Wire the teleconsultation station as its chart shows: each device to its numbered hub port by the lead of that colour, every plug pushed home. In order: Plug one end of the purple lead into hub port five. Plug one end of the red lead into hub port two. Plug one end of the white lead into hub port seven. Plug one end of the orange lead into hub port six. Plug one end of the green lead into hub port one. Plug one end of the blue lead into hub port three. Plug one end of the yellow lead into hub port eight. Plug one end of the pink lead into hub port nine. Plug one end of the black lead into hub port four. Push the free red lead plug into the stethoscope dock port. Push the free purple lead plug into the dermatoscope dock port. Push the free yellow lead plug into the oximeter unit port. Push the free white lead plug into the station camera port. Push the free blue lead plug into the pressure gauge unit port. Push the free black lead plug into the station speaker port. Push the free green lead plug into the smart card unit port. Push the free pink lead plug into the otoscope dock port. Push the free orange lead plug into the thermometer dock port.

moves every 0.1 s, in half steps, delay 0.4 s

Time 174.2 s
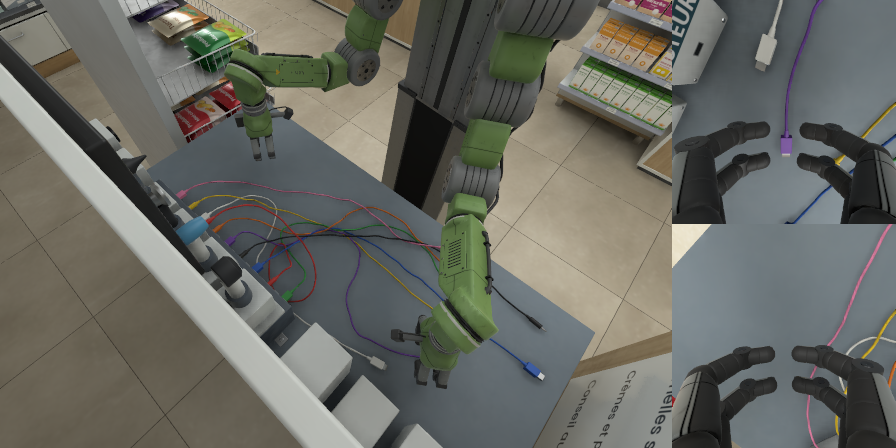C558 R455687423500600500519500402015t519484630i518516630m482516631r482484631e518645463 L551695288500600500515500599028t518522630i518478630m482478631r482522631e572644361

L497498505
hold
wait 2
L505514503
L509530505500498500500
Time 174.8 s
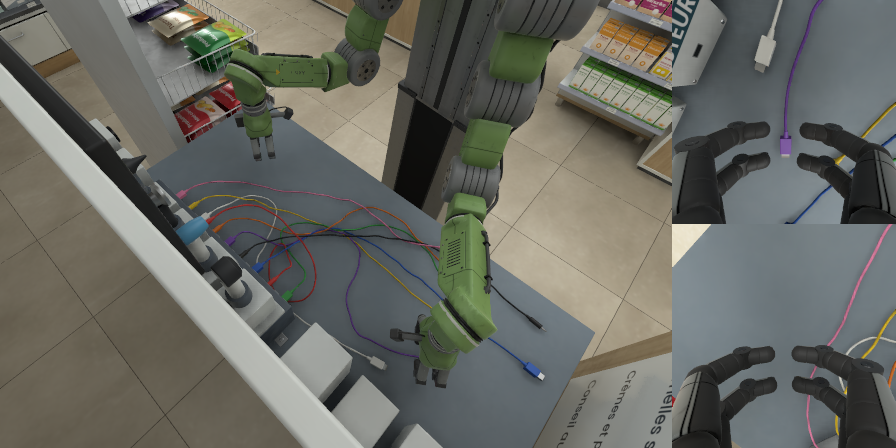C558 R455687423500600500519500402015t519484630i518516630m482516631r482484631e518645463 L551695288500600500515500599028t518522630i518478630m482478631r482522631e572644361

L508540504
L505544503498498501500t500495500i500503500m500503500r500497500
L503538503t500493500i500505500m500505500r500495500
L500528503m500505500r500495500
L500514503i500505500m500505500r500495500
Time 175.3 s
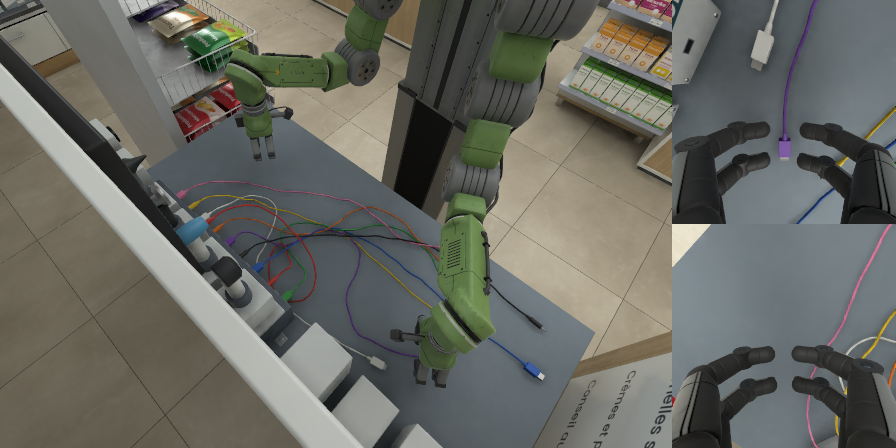C558 R455687423500600500519500402015t519484630i518516630m482516631r482484631e518645463 L552698289500600500515500599028t518522630i518478630m482478631r482522631e572644362

Lt500498500i500505500m500505500r500495500
Li500505500m500505500
Lt500498500i500505500m500500501r500500501
L501504502t500497500i500505500m500499500r500501500
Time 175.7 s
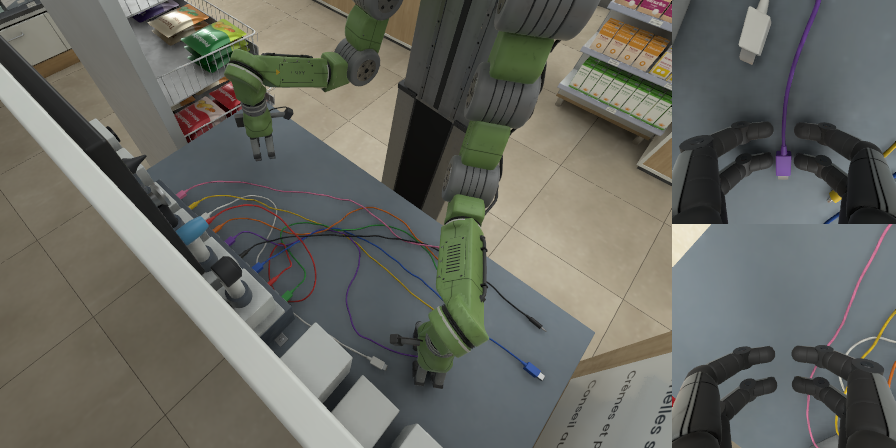C558 R455687423500600500519500402015t519484630i518516630m482516631r482484631e518645463 L552706289500600500514500599018t518516630i518482630m482482631r482518630e573645363

Lt500496500i500505500
Li500505500
Lt500497501i500504501
Lt500497501i500504501
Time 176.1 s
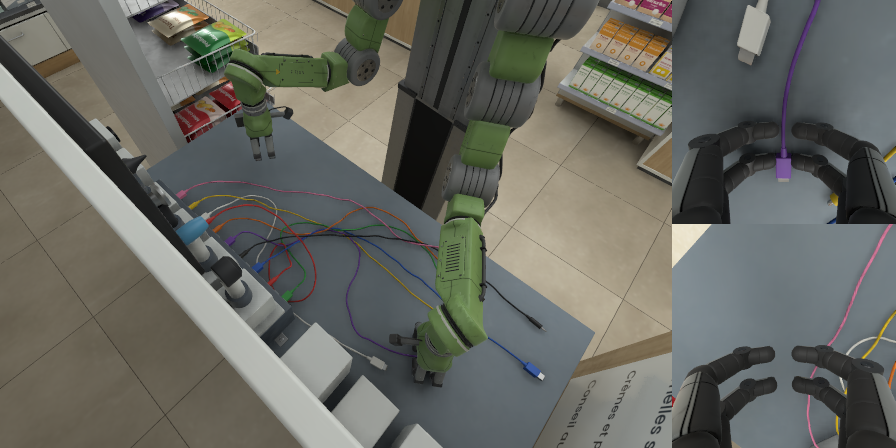C558 R455687423500600500519500402015t519484630i518516630m482516631r482484631e518645462 L552706289500600500514500599010t518514630i518488630m482485631r482515630e573645363

Lt500497501i500505501
Lt500496500i500505500
Li500506499
Lt500496497i500508495m500507497r500493497
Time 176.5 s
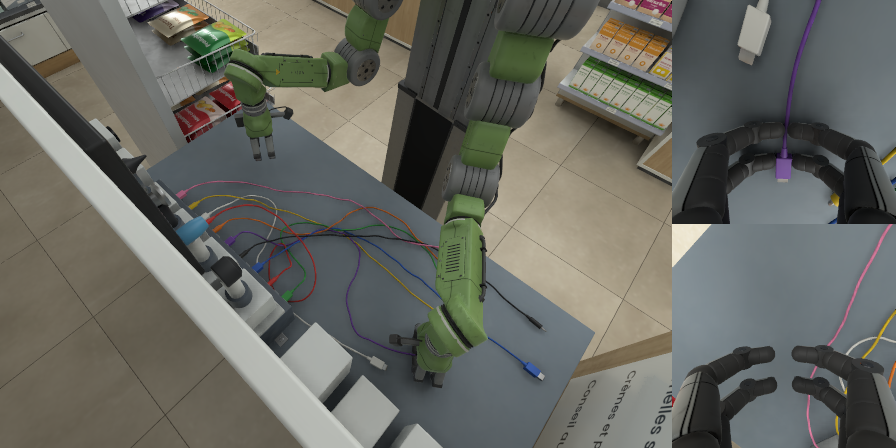C558 R455687423500600500519500402015t519484630i518516630m482516631r482484631e518645462 L552706289500600500514501599001t518510630i518493630m482485630r482516630e573645363

Lt500489492i500518487m500518490r500482490
L503502503t500482485i500527476m500526481r500474481
L503492503t500481485i500528475m500527480r500473480
L501476502
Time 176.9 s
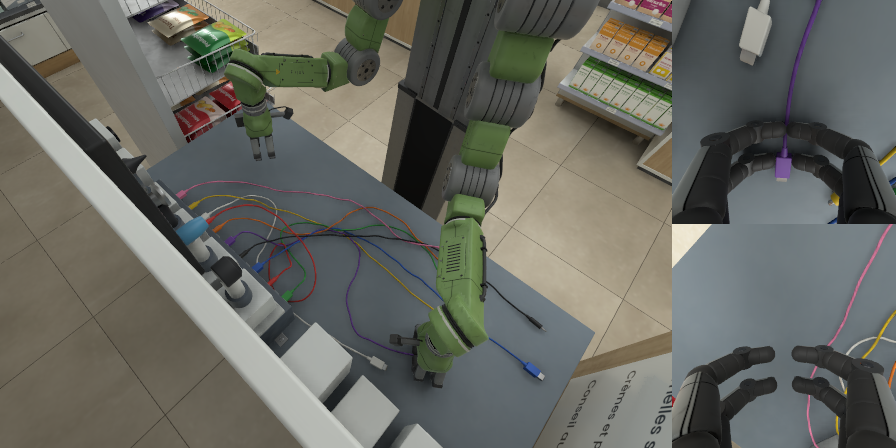C558 R455687423500600500519500402015t519484630i518516630m482516631r482484631e518645462 L552706289499600499514501599000t518509631i518494632m482484630r482516630e573645363

L501460502
L495452507500506500500
L483452514500518500500
L470454520502530499500
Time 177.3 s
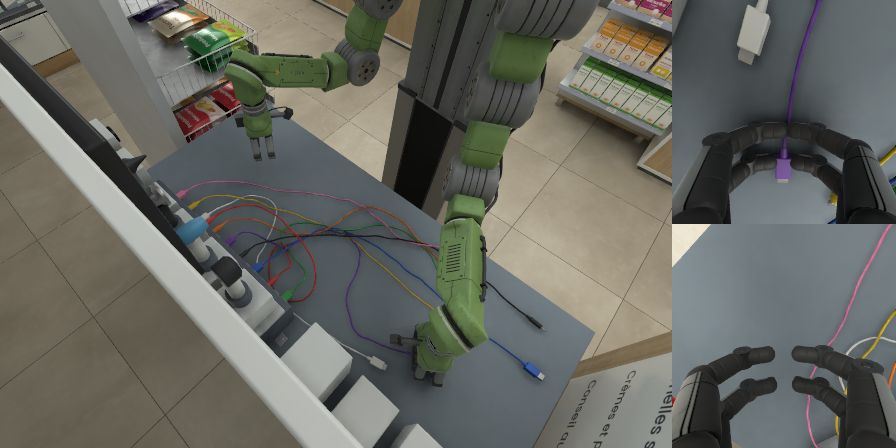C558 R455687423500600500519500402015t519484630i518516630m482516631r482484631e518645463 L552706289499600500514500599000t519508630i518496630m482486629r482514629e573645363

L464456522502536499500
L461458525500538500500
L458462527500538500500
L456468531500538500500
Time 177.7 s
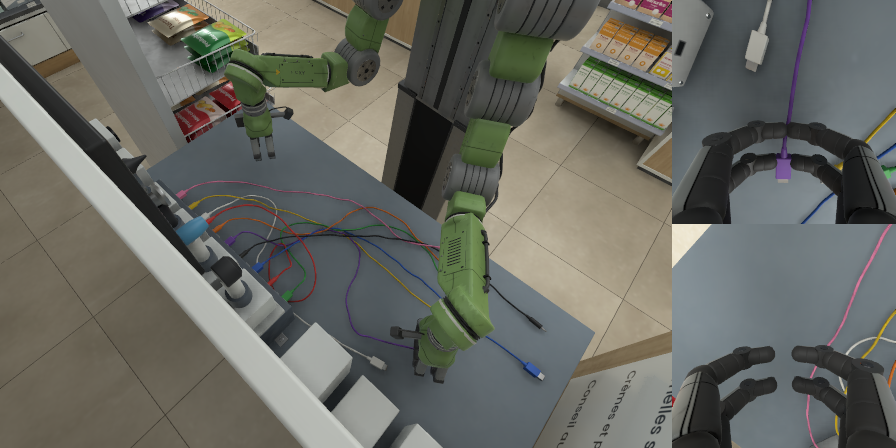C558 R455687423500600500519500402015t519484630i518516630m482516631r482484631e518645463 L550697290499600499519501598000t519508630i518496630m482486629r482514629e572645364

L453472531500536500500m500527480
L453472531503536500500
L452472529503538500500
L453472531500538500500
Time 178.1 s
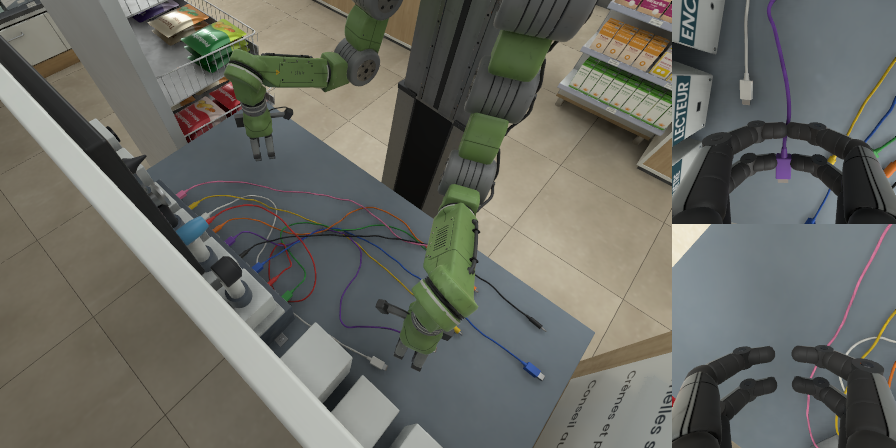C558 R455687423500600500519500402015t519484630i518516630m482516631r482484631e518645463 L542688295500600499545501589000t519508630i518496630m482486629r482514629e570643365

L453472531500536500500
L454470530501536502500
Re500502500 L454470530501536502500e484474500
Re500504500 L454468530500538500500e486466501
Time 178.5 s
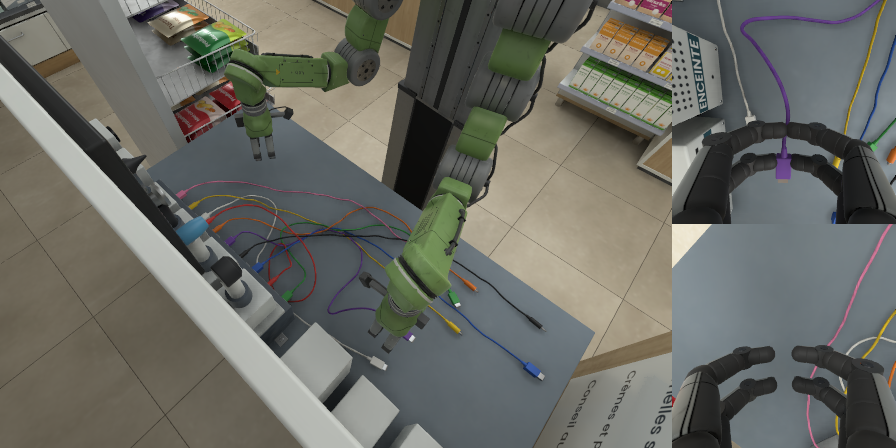C558 R455687423500600500519500402015t519484630i518516630m482516631r482484631e518645463 L532682301500600500568500574000t519508630i518496630m482486629r482514629e568642366

L454468530500538500500
L454468530501538502500
L454468530501536502500
L456466528500536500500
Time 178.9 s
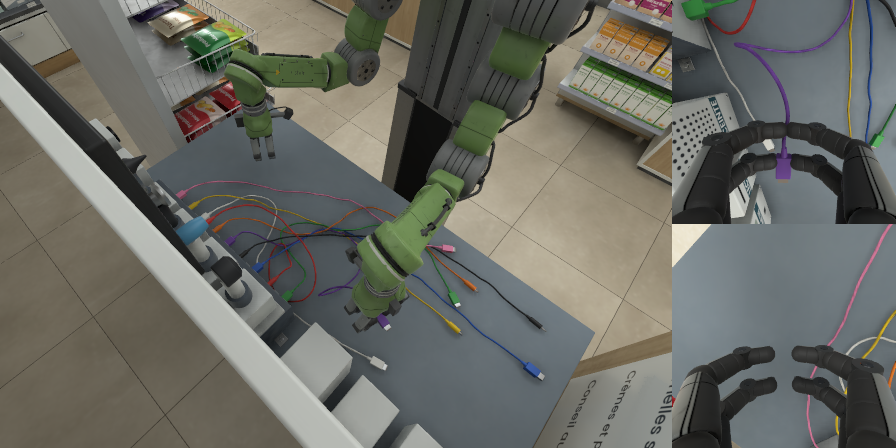C558 R455687423500600500519500402015t519484630i518516630m482516631r482484631e518645463 L522676307500600500585500553000t519508630i518496630m482486629r482514629e565638366

L456466528500538500500
L456466528501538502500
L454466530501538502500
L456466528500536500500
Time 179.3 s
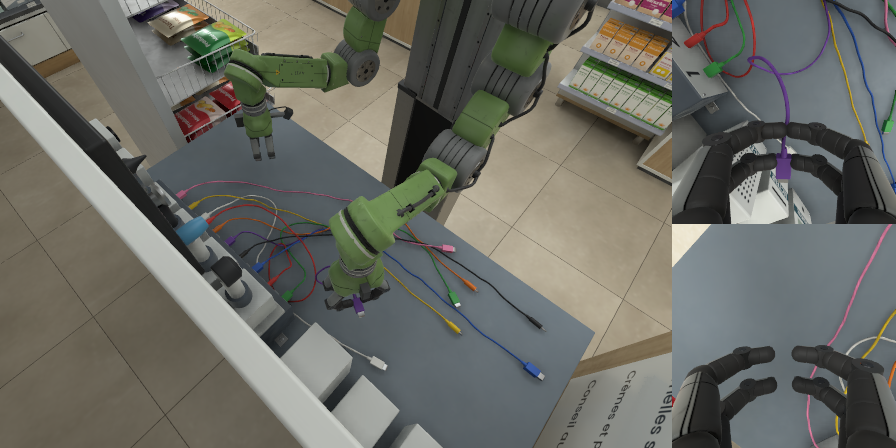C558 R455687423500600500519500402015t519484630i518516630m482516631r482484631e518646462 L511670313500600500596500528000t519508630i518496630m482486629r482514629e561632366

L456468528500536500500
L453474531501536502500
L451482532501538502500
L449490529501538502500
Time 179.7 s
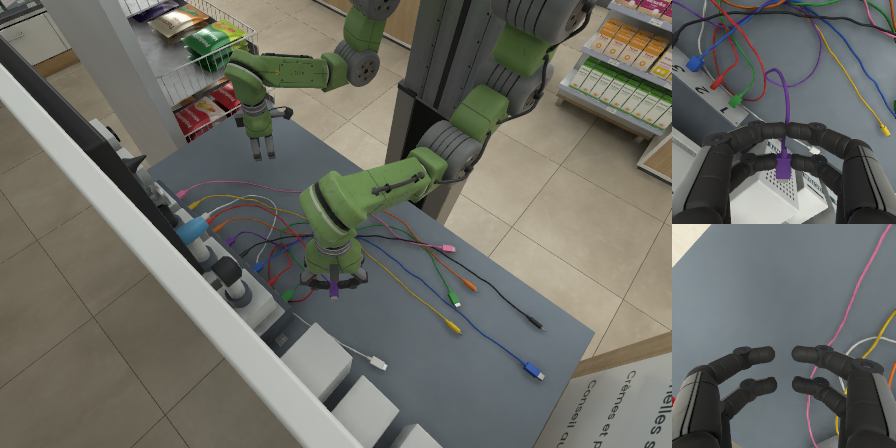C558 R455687423500600500519500402015t519484630i518516630m482516631r482484631e518646463 L502663319500600500600500500000t519508630i518496630m482486629r482514629e556627366

L454500522500536503500
L459510510498536501500
L468522493500538500500
L476528481501534502500
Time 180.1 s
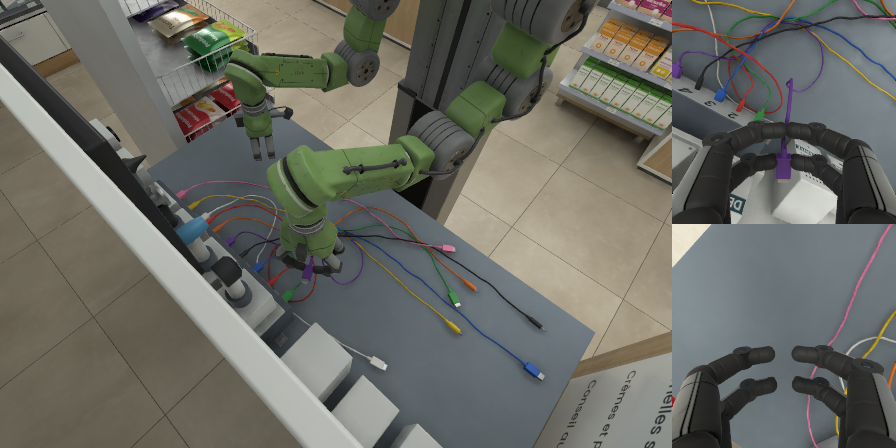C558 R455687423500600500519500402015t519484630i518516630m482516631r482484631e518646463 L491658325500600500596500473000t519508630i518496630m482486629r482514629e551622366

L484526480500528503500
L490518485500520503500
L496506493498510501500
hold
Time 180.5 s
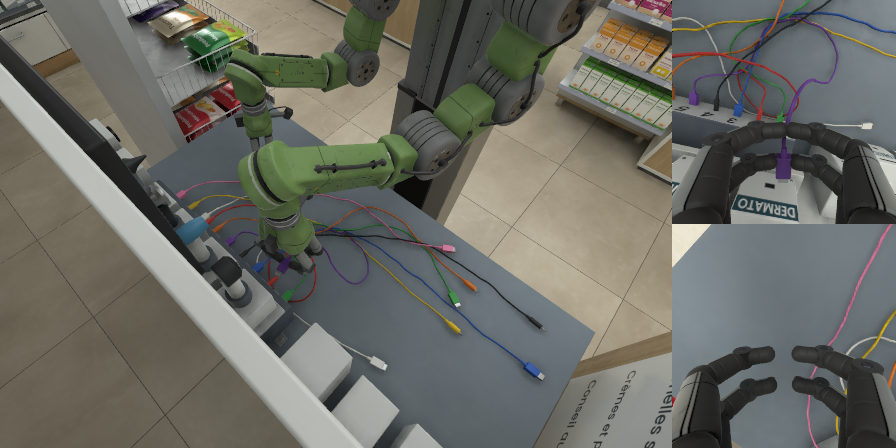C558 R455687423500600500519500402015t519484630i518516630m482516631r482484631e518646463 L482660327501600500585500448000t519508630i518496630m482486629r482514629e544621365

hold
Lt500481485
hold
hold
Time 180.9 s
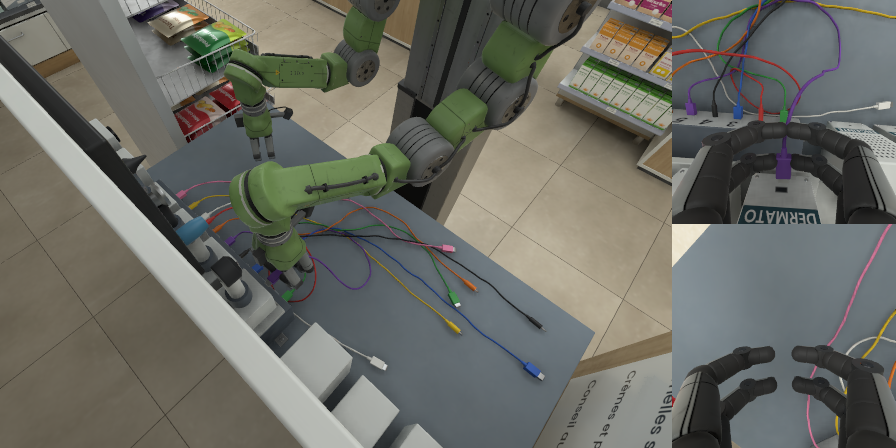C558 R455687423500600500519500402015t519484630i518516630m482516631r482484631e518646463 L479664323500600501576501435000t519508630i518496630m482486629r482514629e542622362

hold
hold
L503500500
L504500499
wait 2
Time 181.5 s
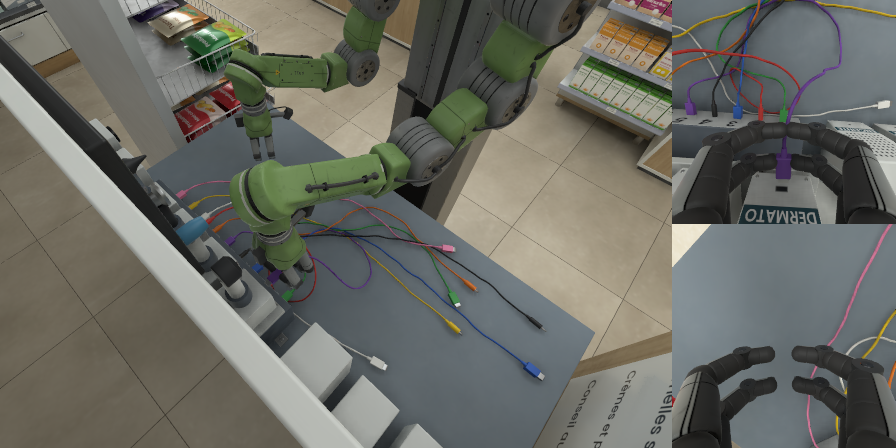C558 R455687423500600500519500402015t519484630i518516630m482516631r482484631e518646463 L479664323500600500576500435000t519508630i518496630m482486629r482514629e542622363

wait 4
Re495514497 L497498497501506502500
L492496491501510502500
L491496489
L492496491
